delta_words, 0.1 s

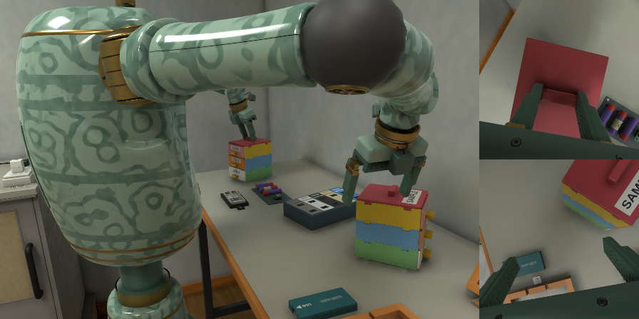R 244 254 657, -7 94 34, 97 -1 23, 110. L 22 289 1429, 25 95 18, 58 0 -81, 43. Base. Camera 454, -1 25 97, 100 6 0

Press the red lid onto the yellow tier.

R right 0 L right 1 down 2 near 1 close 10 B500500500
